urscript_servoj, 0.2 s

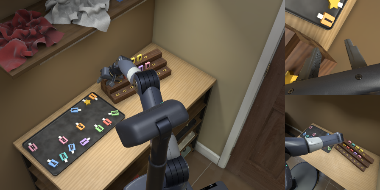R joints 5 63 50 34 48 -7, 759 35 142, 42 38 -83, 17 86 48, 45. Torso joints 536. Base. Camera -463 421 1461, 59 -31 -74, -42 -91 4
servoj([0.0817, 1.0911, 0.8779, 0.5914, 0.8299, -0.1295])
rq_move(150)
set_torso([0.536])
set_base([0.000, 0.000, 0.0000])

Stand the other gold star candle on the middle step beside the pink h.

servoj([-0.0151, 1.1429, 0.8118, 0.4366, 0.8465, -0.3061])
